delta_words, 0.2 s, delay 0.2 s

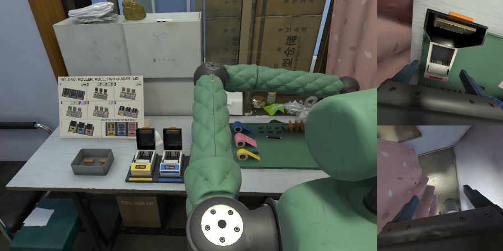R 844 449 921, 0 100 0, 100 0 -6, 110. L 555 634 847, -1 100 0, -100 -1 5, 101. Base. Camera 726, -2 56 83, 100 4 0

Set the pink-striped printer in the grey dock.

R right 0 L right 2 down 4 cw 1 B500500500
